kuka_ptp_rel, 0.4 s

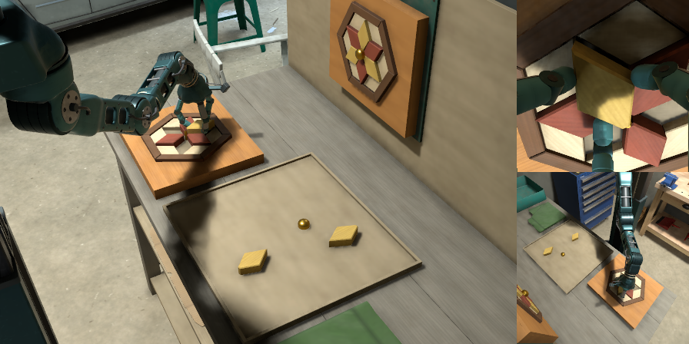R joints -49 48 48 -15 -58 -159, 500 439 68, 1 -1 -100, -86 -51 0, 50, tips 0 -32 152, 30 17 152, -28 16 152. Torso joints 695. Base. Camera 43 -1060 1098, 31 72 -62, 90 -43 -6

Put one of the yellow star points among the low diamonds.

PTP_REL {A1 1.83, A2 5.44, A3 -10.77, A4 5.05, A5 2.12, A6 -1.59}
GRIP(35.2)
SET_index({index_x -1.1, index_y -0.8, index_z -0.6})
SET_middle({middle_x -0.9, middle_y 1.0, middle_z -0.1})
